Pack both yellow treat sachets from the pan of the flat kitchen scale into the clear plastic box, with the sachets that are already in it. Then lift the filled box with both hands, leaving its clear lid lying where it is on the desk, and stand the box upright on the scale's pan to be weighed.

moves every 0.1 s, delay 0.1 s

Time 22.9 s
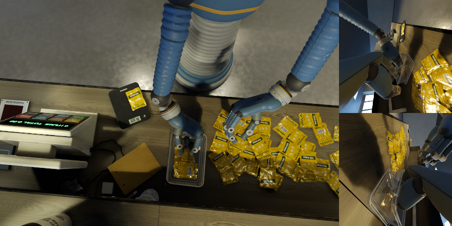C577 R519767267491564424599500489010t527551698i528603700m511570615r482565602e507630378 L574739282486564425599509489030t526453698i537398700m507397700r478396694e618599378

Rt500498500m500500503
hold
Rm500500501
R501491503
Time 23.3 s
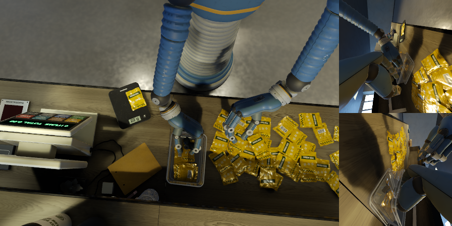C577 R519767267491564424599500489013t526547698i528603700m511570620r482565606e507631378 L574739282486564425599509489030t526453698i537398700m507397700r478396694e618599378

R501482505
R501466507
R500454511t500496500i499503500
R495446518500498501500t500493500i499506500
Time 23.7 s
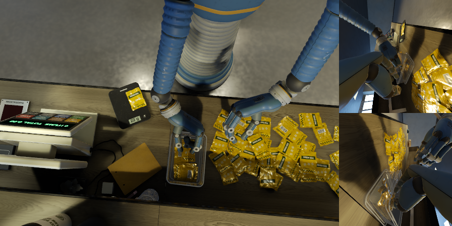C577 R519763268491564424599500489013t527547698i528603700m511570620r482565606e508626379 L574739282486564425599509489030t526453698i537398700m507397700r478396694e618599378

R487448526500496500500i499506500
R474461536501494500500t500496500
R462478542501492500500
R454492546501491500500
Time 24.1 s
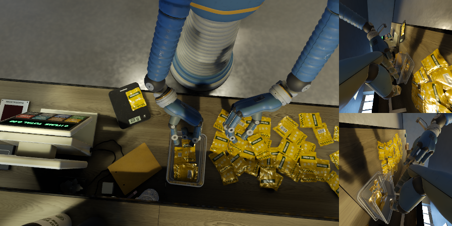C577 R516746275493563423600500492023t526541698i528609700m511570620r482565606e508609383 L574739282486564425599509489030t526453698i537398700m507397700r478396694e618599378

R450498547501490499500
R450501548501490499500
R451502548501490500500
R452504548501490500500
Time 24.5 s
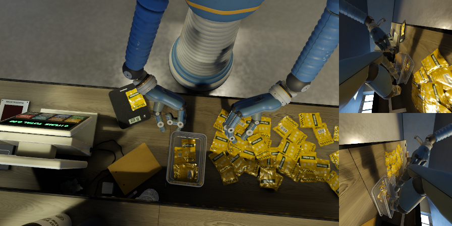C577 R498744293504564423600500504023t526540698i528609700m511570620r482565606e497605384 L574739282486564425599509489030t526453698i537398700m507397700r478396694e618599377

R452506548501490500500
R452509548501491500500
R452512548501491500500
R452514548501491501500
